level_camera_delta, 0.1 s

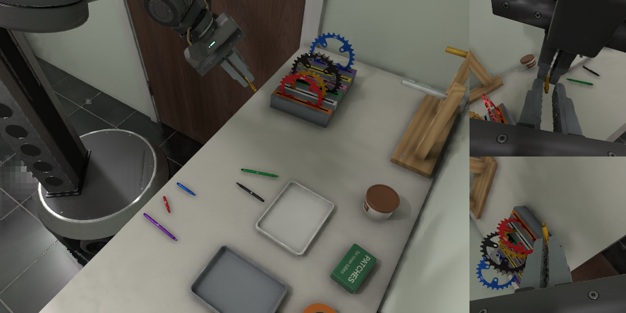R 8 453 573, 62 78 -8, -76 57 -32, 5. L -3 458 606, 48 17 -86, -78 54 -33, 13. Camera 594, -2 78 63, 100 3 0

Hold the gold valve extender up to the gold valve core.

R500500500500500500495 L500500501471490551500
